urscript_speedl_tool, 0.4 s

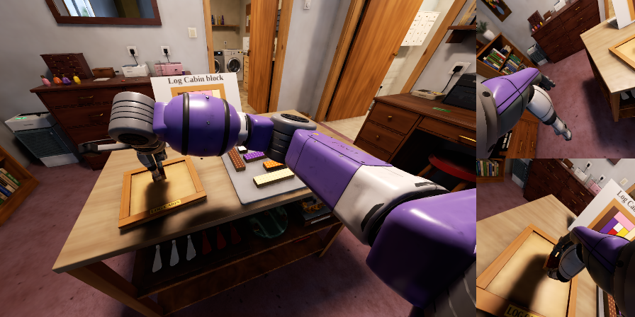R -231 306 337, 0 100 0, -44 0 90, 28, tips 15 25 124, 24 68 125, 6 69 124, -10 43 56. L -481 129 -20, 0 100 0, 58 0 -81, 96, tips 15 12 123, 21 -106 124, 4 -106 125, -12 -107 122. Base. Head -35 37. Camera 375, 0 61 79, 100 0 0

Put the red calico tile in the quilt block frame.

speedl(in_tool([0.002, 0.004, 0.042, 0.00, 0.00, 0.07]), a=5) # right
rq_move(220) # right
set_thumb([0.000, 0.000, 0.000]) # right
set_index([0.000, 0.000, 0.000]) # right
set_middle([0.000, 0.000, 0.000]) # right
set_ring([0.000, 0.000, 0.000]) # right
speedl(in_tool([0.000, 0.000, 0.000, 0.00, 0.00, 0.00]), a=5) # left
rq_move(0) # left
set_thumb([0.000, 0.000, 0.000]) # left
set_index([0.000, 0.000, 0.000]) # left
set_middle([0.000, 0.000, 0.000]) # left
set_ring([0.000, 0.000, 0.000]) # left
set_base([0.000, 0.000, 0.000])
set_head([0.00, 0.00])
